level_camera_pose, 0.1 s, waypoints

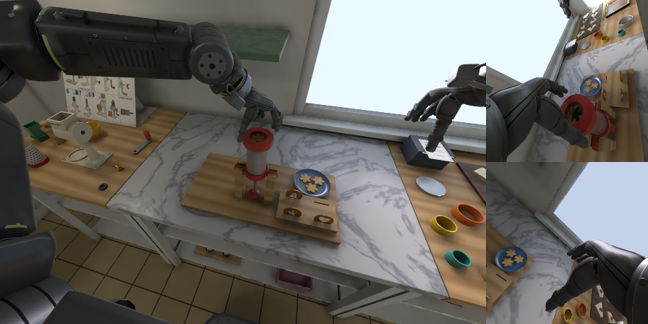R 344 220 300, 0 100 0, 25 0 97, 81, tips 13 -10 103, 18 89 104, 3 90 105, -11 90 102, -24 88 86. L 37 272 364, -1 100 0, -88 -1 -47, 81, tips 13 9 104, 20 -88 105, 6 -89 105, -9 -34 55, -18 -33 47. Base. Head 14 46. Camera 1359, 0 72 70, 100 0 0
R586555325500600500525500597081t500500500i500500500m500500500r500500500l500500500 L509568341499600500412499453081t500500500i500500500m500500500r500500500l500500500 B500500500 E500500

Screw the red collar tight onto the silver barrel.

L509568341500600499444499417081r500500499 E497500
